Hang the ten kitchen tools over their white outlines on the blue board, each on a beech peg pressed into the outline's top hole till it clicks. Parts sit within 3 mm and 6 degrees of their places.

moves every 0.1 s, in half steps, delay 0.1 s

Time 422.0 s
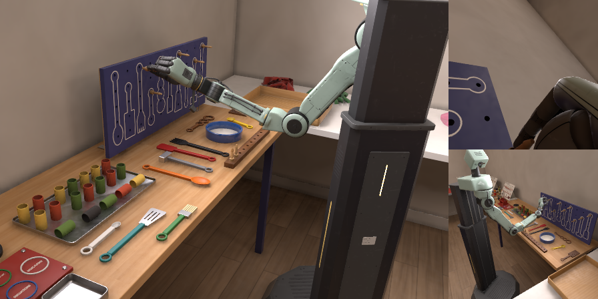C525 R438605648408496538476429434000t519543648i522565650m508553577r487551568e578642620

R486504509
R489502505
R492496502
R492494502
R492496502
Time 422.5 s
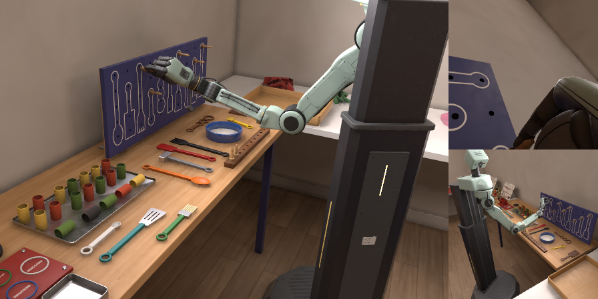C525 R435605650407495538476429433000t519543648i522565650m508553577r487551568e575639621

R494500502
R492502502
R493500504t503513496i502488496m500501499r500501499
R495500504
hold
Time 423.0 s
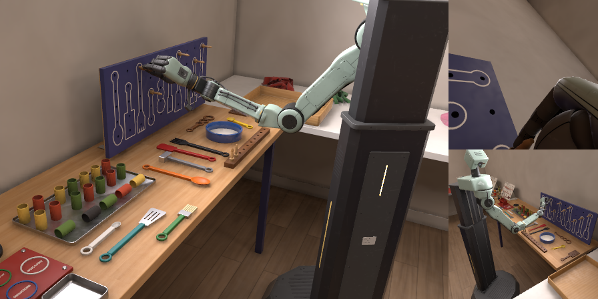C525 R433605650407495538476429433000t520543648i522565650m508554576r486552567e574639622

hold
hold
R489500505
R482500510
R476500512
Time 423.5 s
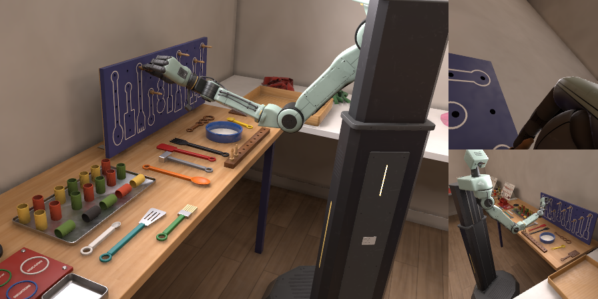C525 R432605651407495537477429433000t520543648i522565650m508554576r486552567e572637622

R473502513
R471502515
R474504512t501511497i502487495
hold
R478504511
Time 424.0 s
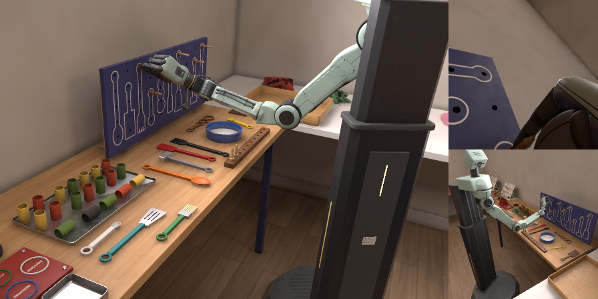C525 R430605652407495537477429433000t519544648i522565650m508554576r486552567e570636623

R487504506
R495504504
R498504501
R500502500
R500502500
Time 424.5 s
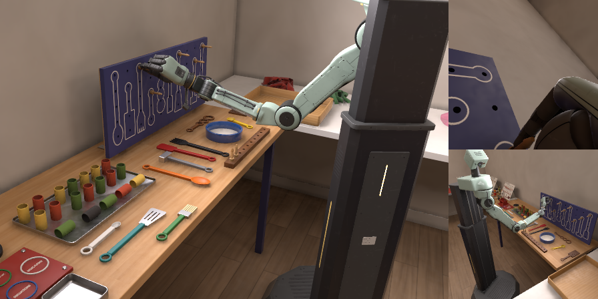C525 R431605652407495538476429433000t519544648i522565650m508554576r486552567e571637623

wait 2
R500502500t501506499i501493498
Rt500499500i500499500
Ri500501500
hold
Rt500499500
Ri500501500
Rt500495500i499505499m500500501r500500501
Rt501490500i499512499m500501504r500498505
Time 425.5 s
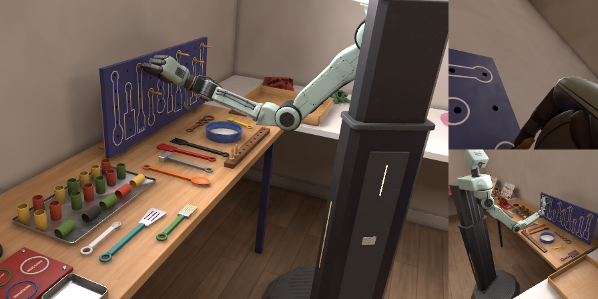C525 R431605651407496538476429433002t519541648i522569650m508554576r486552567e571637623

Rt501492500m500498508r500499506
Rt500496500i499506500m500498509r500499506
Rt500500501m500499507r500499506
Ri500499501m500500503r500498505
R508500498t500501500m500500503r500498504
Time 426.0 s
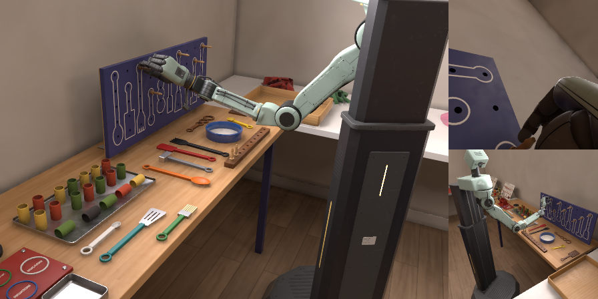C525 R431605651407496538476429433014t519533649i520579650m508553586r487549577e571637623

R518500492i500499500r500499503
R535500485m500500502
R552498478
R566508469494508500500m500500501
R575524464482518497500
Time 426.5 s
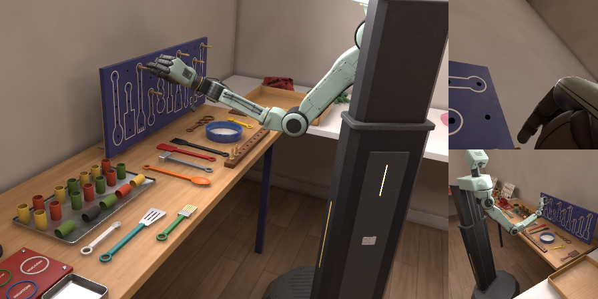C525 R442606647408497540474428436012t519534648i521578650m508552589r487548580e582644617

R580536460475526493500
R577542463472530490500
R574544468471530486500
R573546473467528481500
R574546477466528479500
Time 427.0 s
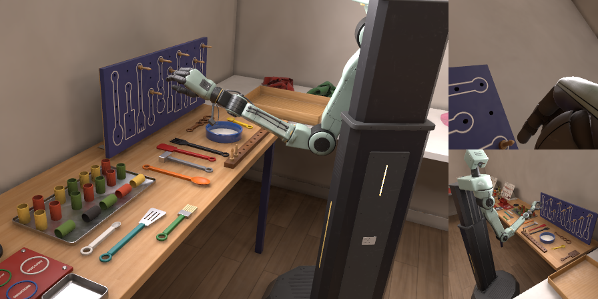C525 R463619638422521559452419466012t519534648i521578650m508552589r487548580e605654604

R577548478465526475500
R579550477460524473500
R579552479457520469500
R579552484456516468500
R579552484455514464500
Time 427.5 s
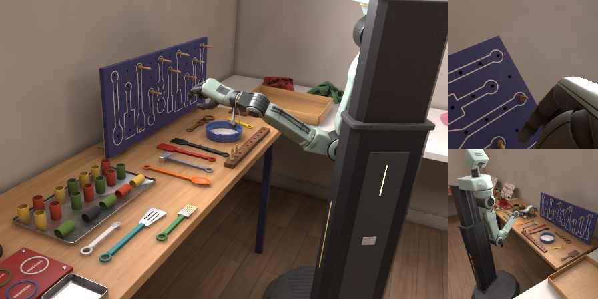C525 R486634632444560557430429508012t519534648i521578650m508552589r487548580e618657600

R581550485455512462500
R583552484454508460500
R582552487453506458500
R580550488453504458500
R576548487456502459500
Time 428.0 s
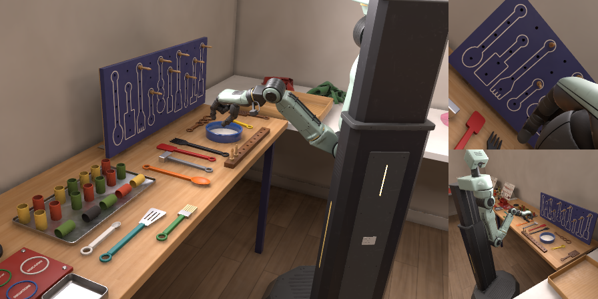C525 R510649627475593526413467537012t519534648i521578650m508552589r487548580e621657601

R568548489461502462500
R554548491466502466500
R534546496476500476500
R515538500487500485500
R503528501
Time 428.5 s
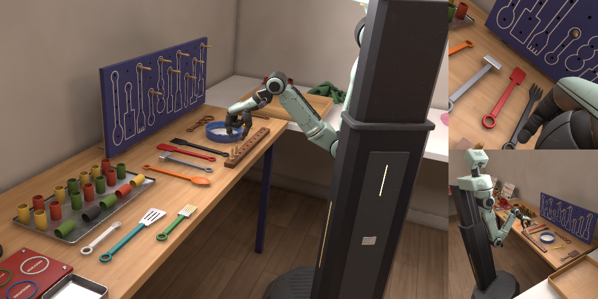C525 R523662624499600500409499542012t519534648i521578650m508552589r487548580e620657602

hold
hold
hold
hold
R500510500
R499522498
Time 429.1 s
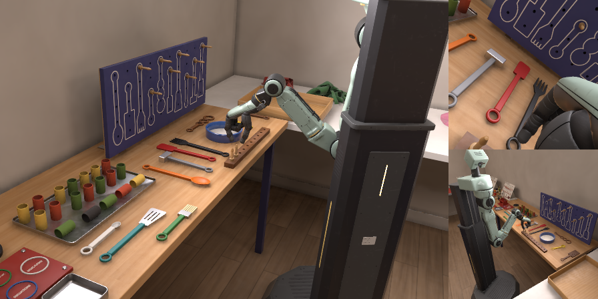C525 R523664624500600500409500542012t519534648i521578650m508552589r487548580e621657602

R500534500
R500540500
R500540500
R500534500
R500524500
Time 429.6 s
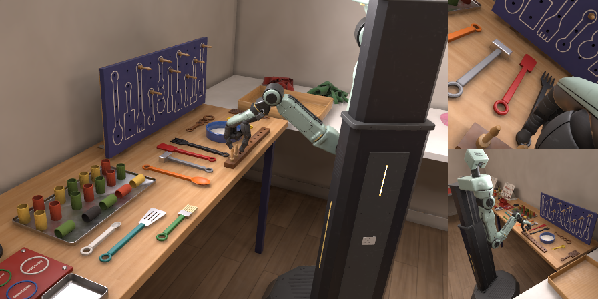C525 R523674624500600500409500542012t519534648i521578650m508552589r487548580e627657601

R500514500t500501500i500499500
Rt500504500i500496500
R500502500
Rt500504500i500496500
Rt500503500i500495500
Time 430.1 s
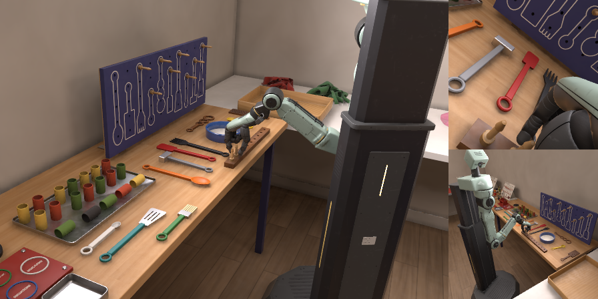C525 R523676624500600500409500542007t519538648i521575650m508552589r487548580e628657600

Rt500503500
Rt500503500i501495500
Rt500504500i501495500
Rt500504500i501495500
Rt500504500i500495500
